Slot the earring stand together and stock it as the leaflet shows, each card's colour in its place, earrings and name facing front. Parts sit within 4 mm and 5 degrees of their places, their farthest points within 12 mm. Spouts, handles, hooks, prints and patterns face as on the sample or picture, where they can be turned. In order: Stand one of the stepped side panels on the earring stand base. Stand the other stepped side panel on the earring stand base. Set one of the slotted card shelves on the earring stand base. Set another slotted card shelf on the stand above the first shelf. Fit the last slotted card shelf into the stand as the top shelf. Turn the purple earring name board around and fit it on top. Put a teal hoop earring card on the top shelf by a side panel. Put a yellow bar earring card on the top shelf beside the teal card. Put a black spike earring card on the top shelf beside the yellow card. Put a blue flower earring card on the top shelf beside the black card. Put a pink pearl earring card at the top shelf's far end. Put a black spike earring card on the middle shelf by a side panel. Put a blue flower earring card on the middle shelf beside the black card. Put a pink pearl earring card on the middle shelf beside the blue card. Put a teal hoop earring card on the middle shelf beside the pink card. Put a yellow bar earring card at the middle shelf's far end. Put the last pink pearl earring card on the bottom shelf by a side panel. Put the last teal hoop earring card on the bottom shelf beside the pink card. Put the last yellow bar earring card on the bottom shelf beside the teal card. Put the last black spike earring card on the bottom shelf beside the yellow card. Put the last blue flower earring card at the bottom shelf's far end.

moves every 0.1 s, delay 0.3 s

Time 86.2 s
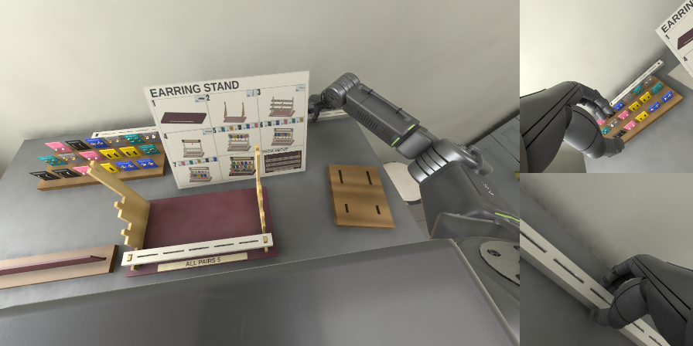C559 R549626387500600500483500599025t513519604i520556606m506557605r492534555l482533550e594581300 L390550294500600500514500401036t513485604i520437605m505436605r491466555l482467550e375539206

Rr500500498l500500498
Rr500500498l500500498
Rr500500498l500500498
hold
Rr500500498l500501498
hold
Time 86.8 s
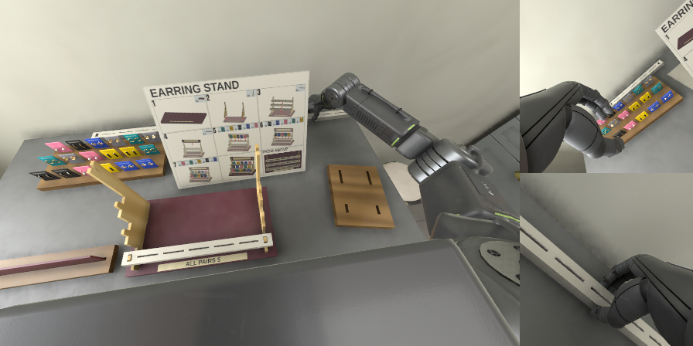C559 R549626387500600500483500599022t513522604i520556605m505556605r492533551l482533546e594581300 L390550294500600500514500401036t513485604i520437605m505436605r491466555l482467550e375539206

Rl501499501
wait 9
R500492499
R501483500
R503470500500500501500
R506459501500499502500
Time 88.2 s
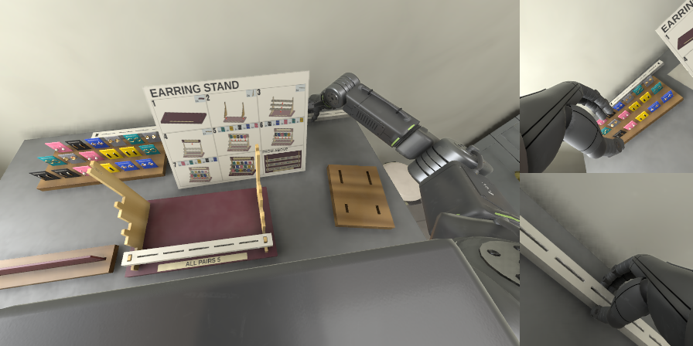C559 R549626387500600500483500599022t513522604i520556605m505556605r492533549l483532545e594581300 L390550294500600500514500401036t513485604i520437605m505436605r491466555l482467550e375539206

R513448503499499503500
R519441504499499505500
R524438505498499506500
R526437504497499507500e509471504
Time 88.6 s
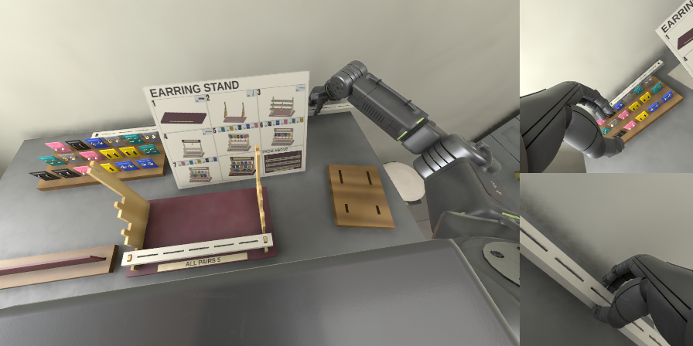C559 R550618387499600500483500598022t513522604i520556605m505556605r492533549l483532545e595578300 L390550294500600500514500401036t513485604i520437605m505436605r491466555l482467550e375539206

R527436502497499507500e510467503
R525436499497499507500e511462502
R521435492497500506500e513458499
R513436485496500505500e514454495
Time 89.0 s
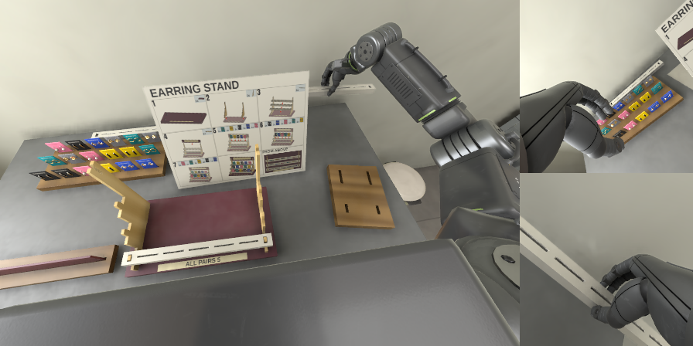C559 R557596389492600497482501598022t513522604i520556605m505556605r492533549l483532545e598570301 L390550294500600500514500401036t513485604i520437605m505436605r491466555l482467550e375539206

R502438476e515455492
R491443469497501502500e513457490 Le500499501
R480450462498501499500e511460489
R472458456499500498500e511462486
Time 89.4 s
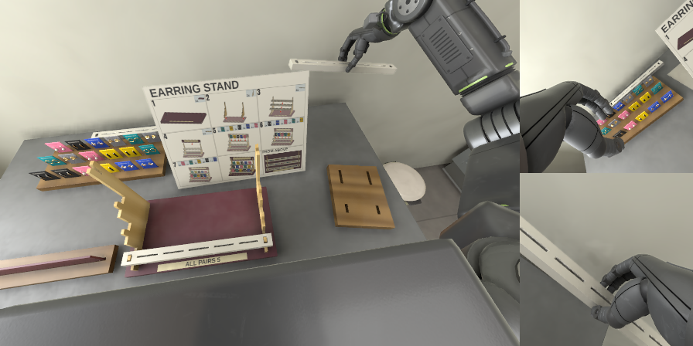C559 R563575386486599494481503598022t513522604i520556605m505556605r492533549l483532545e602557301 L390550294500600500514500401036t513485604i520437605m505436605r491466555l482467550e375539206

R466465453500499496500e508464487
R462472450500498495500e505465488
R459477449501497495500e502465489
R458482448501496495500e499464490
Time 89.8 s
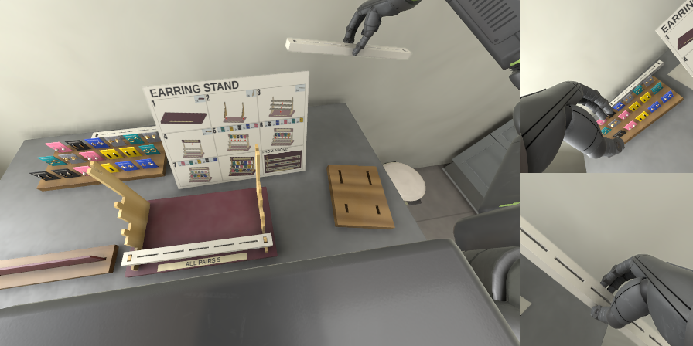C559 R558561376486599493482505598022t513522604i520556605m505556605r492533549l483532545e607543297 L390550294500600500514500401036t513485604i520437605m505436605r491466555l482467550e375538205

R457487447502495495500e497464490
R458491446503494494500e495463489
R460496445504492495500e494464488
R463501447504491496500e494465486
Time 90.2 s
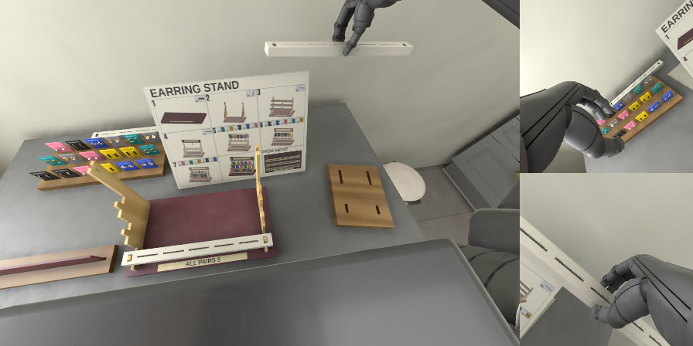C559 R545552360492599494479504598022t513522604i520556605m505556605r492533549l483532545e608532293 L390550295500600500514500401036t513485604i520437605m505436605r491466555l482467550e375538206

R470508452503490497500e496472487
R478513459503490498500e499485491
R486515471502491499500e501495495
R492515481
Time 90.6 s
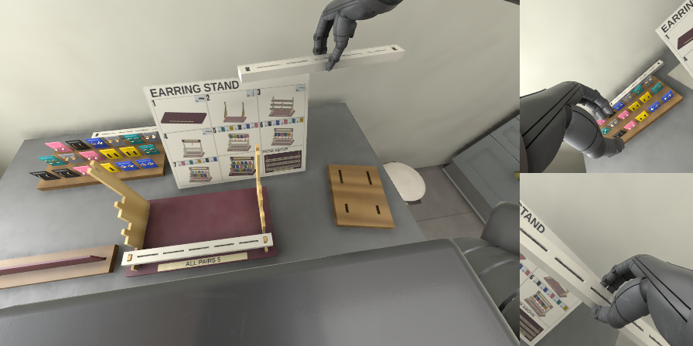C559 R531550341498600498471501596022t513522604i520556605m505556605r492533549l483532545e607520289 L390550295500600500514500401036t513485604i520437605m505436605r491466555l482467550e375538206

R497511490500496501500
R499506495500498501500
hold
hold
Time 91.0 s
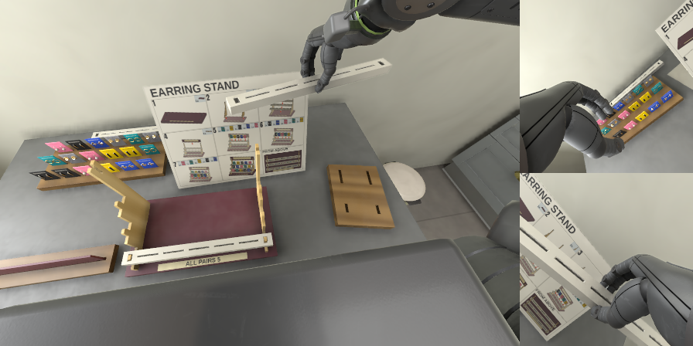C559 R526555332500600500463500593022t513522604i520556605m505556605r492533549l483532545e607516287 L390550295500600500514500401036t513485604i520437605m505436605r491466555l482467550e375538206

hold
B500501499
B497507494
B491520483
R498498497 B486533472
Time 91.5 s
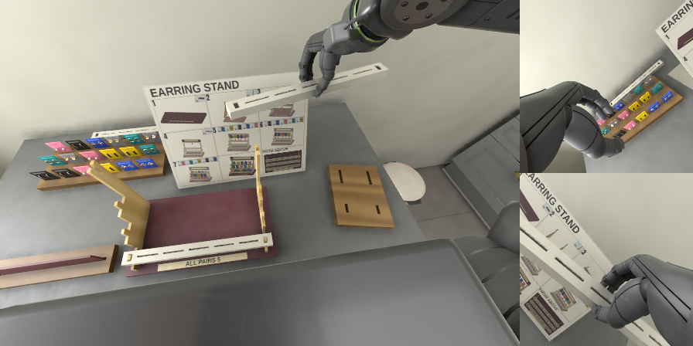C559 R525556332499600500461499592022t513522604i520556605m505556605r492533549l483532545e608517287 L390550295500600500514500401036t513485604i520437605m505436605r491466555l482467550e375538206

B482544463
B479551457
B478554454
B479552456
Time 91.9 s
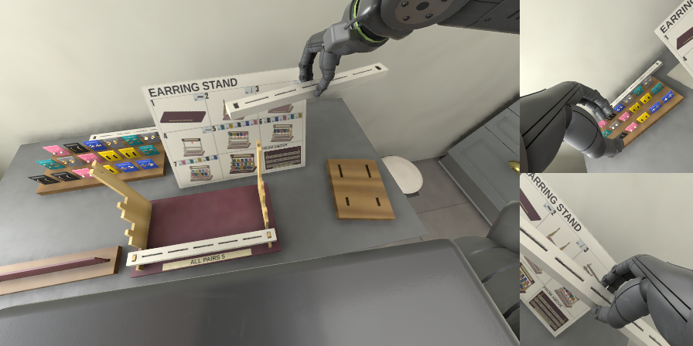C559 R525557331499600500461499592022t513522604i520556605m505556605r492533549l483532545e606517285 L390550294500600500514500401036t513485604i520437605m505436605r491466555l482467550e373538204

B482546461
B486537468
B490524479
B495511490
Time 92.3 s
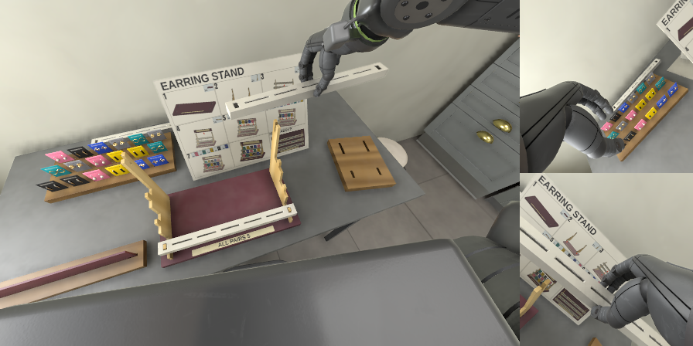C559 R525556332499600501461499592022t513522604i520556605m505556605r492533549l483532545e608517287 L390550295500600500514500401036t513485604i520437605m505436605r491466555l482467550e375538207

B495507493
B488514485
B479526473
B472537463
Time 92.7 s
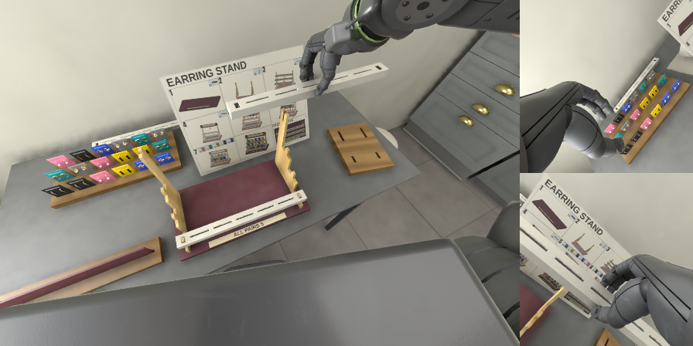C559 R526556332500600501461499592022t513522604i520556605m505556605r492533549l483532545e609517287 L391551295501600500514500401036t513485604i520437605m505436605r491466555l482467550e376539207

B467544457
B465547454
B467545456
B471539460
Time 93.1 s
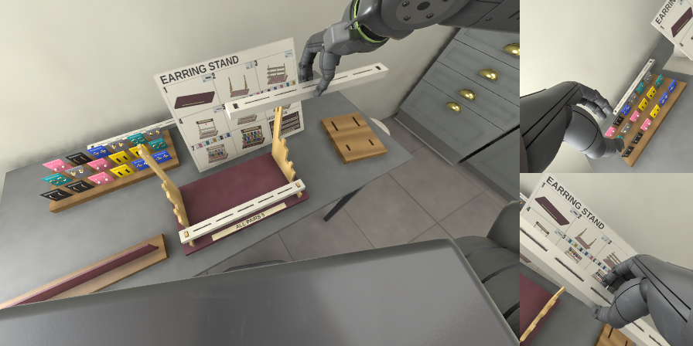C559 R525557331499600500461500592022t513522604i520556605m505556605r492533549l483532545e605517281 L390550294500600500514500401036t513485604i520437605m505436605r491466555l482467550e371538203

B477531468
B484521479
B493509491
hold
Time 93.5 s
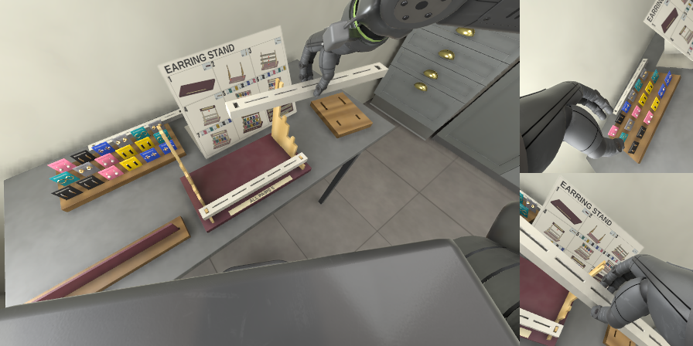C559 R525556332499600501461499592022t513522604i520556605m505556605r492533549l483532545e607517284 L390550295501600500513500401036t513485604i520437605m505436605r491466555l482467550e373538207

hold
hold
hold
hold
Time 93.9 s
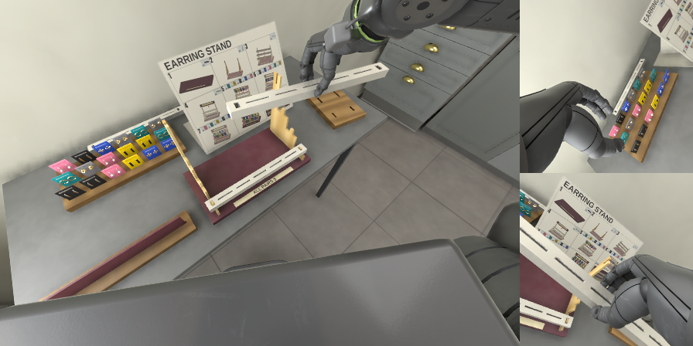C559 R526556332500600501461499592022t513522604i520556605m505556605r492533549l483532545e609517288 L391551295501600500514500401036t513485604i520437605m505436605r491466555l482467550e376539208

hold
hold
hold
R496505498500498500500
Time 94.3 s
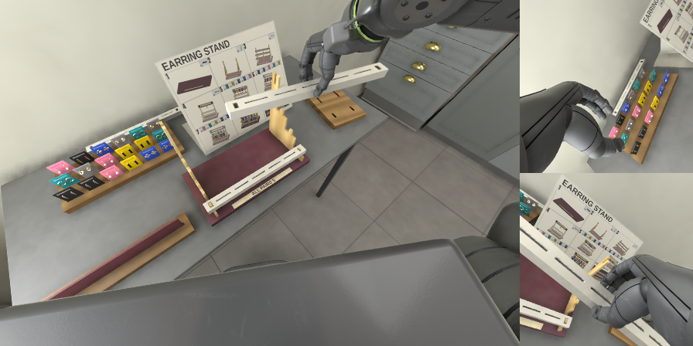C559 R525556331499600500461499592022t513522604i520556605m505556605r492533549l483532545e607517286 L390550295500600500514500401036t513485604i520437605m505436605r491466555l482467550e375538206

R489512496500497500500
R480523495500495500500
R473532494500494500500
R467540493500493500500
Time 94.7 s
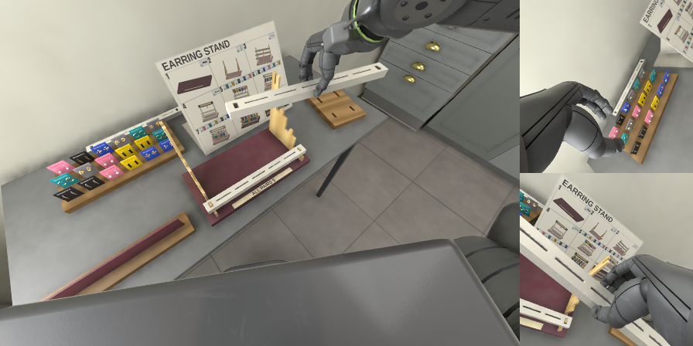C559 R525556332499600500461499592022t513522604i520556605m505556605r492533549l483532545e607517287 L390550295500600500514500401036t513485604i520437605m505436605r491466555l482467550e375538206

R463545492500492500500e471502530
R461547491500492501500e466504532
R461548490500492501500
R462548490500492501500
